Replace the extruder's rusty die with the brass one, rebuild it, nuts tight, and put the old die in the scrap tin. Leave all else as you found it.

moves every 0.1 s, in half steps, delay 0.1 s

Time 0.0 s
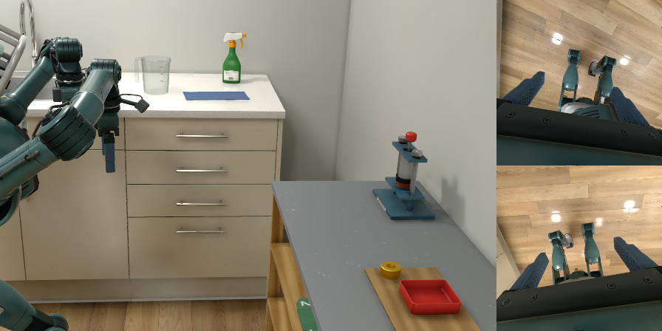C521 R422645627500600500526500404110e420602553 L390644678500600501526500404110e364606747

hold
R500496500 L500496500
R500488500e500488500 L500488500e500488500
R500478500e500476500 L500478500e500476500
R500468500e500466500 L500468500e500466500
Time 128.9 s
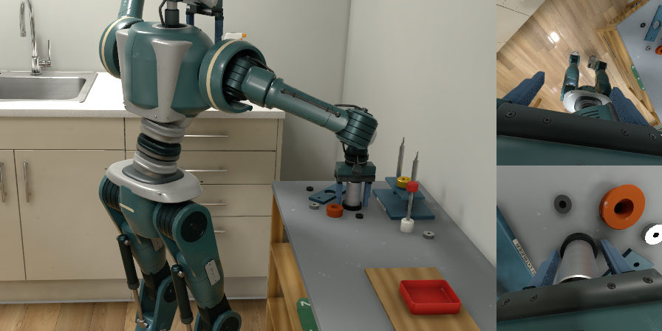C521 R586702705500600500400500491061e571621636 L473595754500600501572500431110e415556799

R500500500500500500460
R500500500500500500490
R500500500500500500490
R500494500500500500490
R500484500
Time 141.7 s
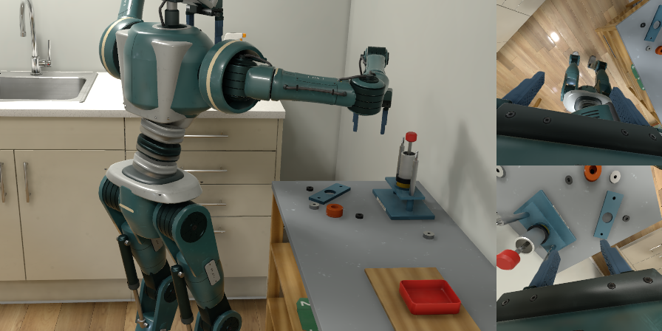C521 R591653720500600500405500530068e576606647 L473595754500600501572500431110e415556799

R438576521500528500500
R444580520500528500500
R449586516500528500500
R460588513502526501500
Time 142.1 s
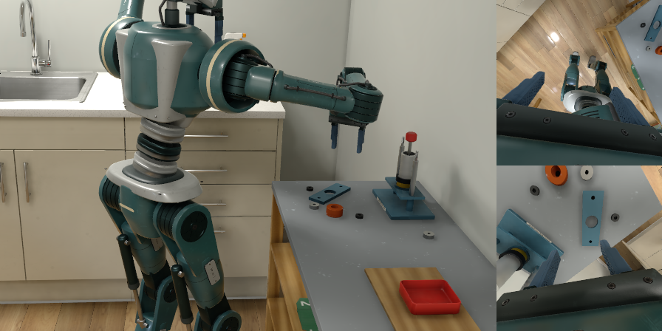C521 R578670725501600500413501550068e576612650 L473595754500600501572500431110e415556799

R469590509502522501500
R480576506500518500500
R492556502500512500500
R497534501500506500500
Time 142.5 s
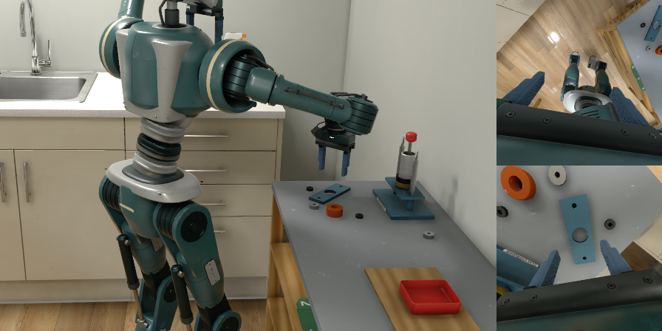C521 R572687726500600500422500563068e574620653 L473595754500600501572500431110e415556799

hold
hold
hold
hold
hold
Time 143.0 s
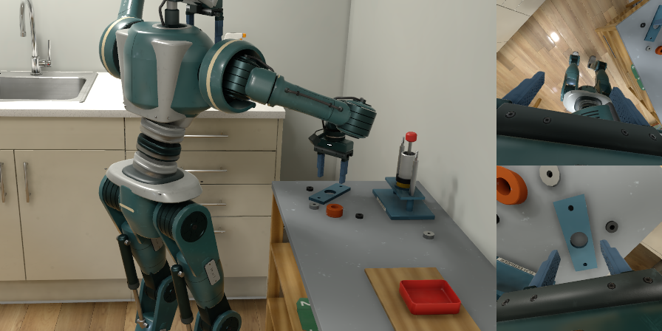C521 R572690726500600500423500564068e574620653 L473595754500600501572500431110e415556799

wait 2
R501516498
R501532498
R501544498
R500544500
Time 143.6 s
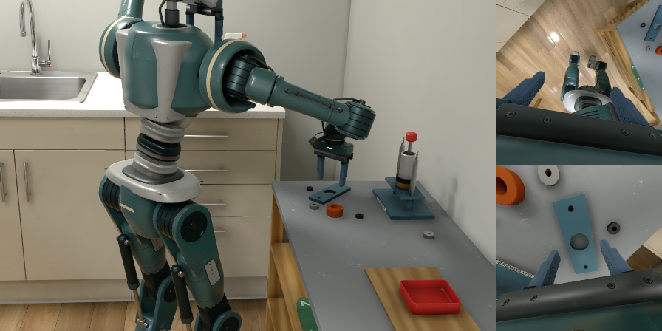C521 R572695726500600500423500564068e573623653 L473595754500600501572500431110e415556799

R498540499
R500528500
R500516500
hold
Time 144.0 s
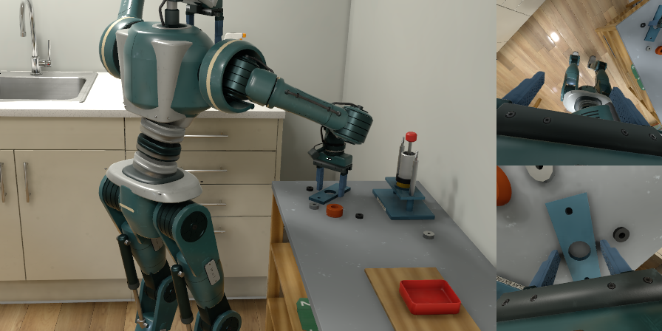C521 R572702726500600499423500564068e572625655 L473595754500600501572500431110e415556799

R500500500
hold
R500500500500500500460
R500500500500500500460
R500500500500500500460
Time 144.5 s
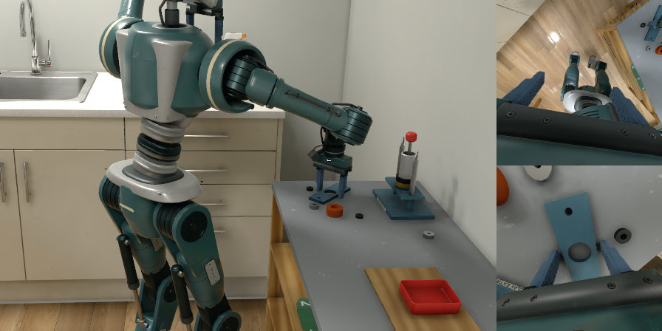C521 R572703726500600500423500564059e572626655 L473595754500600501572500431110e415556799

R500500500500500500460
R500498500500500500490
R500488500500500500490
R500472500502500501490
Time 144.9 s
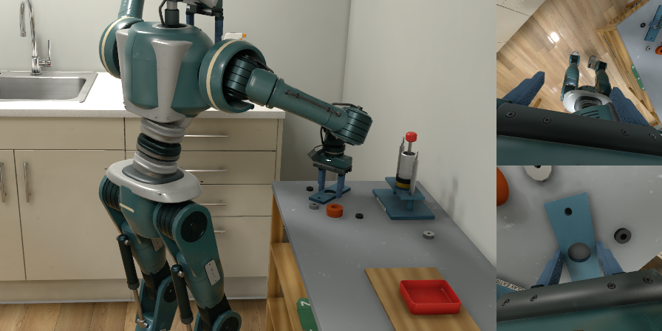C521 R572703726500600499423500564053e572625654 L473595754500600501572500431110e415556799

R502450501502496501500
R505432499500488500500
R513414498500482500500
R522404495500478500500e514452485
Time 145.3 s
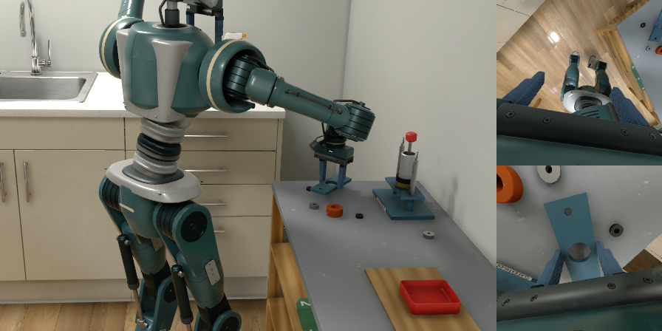C521 R573691726500600500419500559053e574619652 L473595754500600501572500431110e415556799

R530402490500476500500
R538404488498474499500
R546408486500472500500
R554412484500472500500
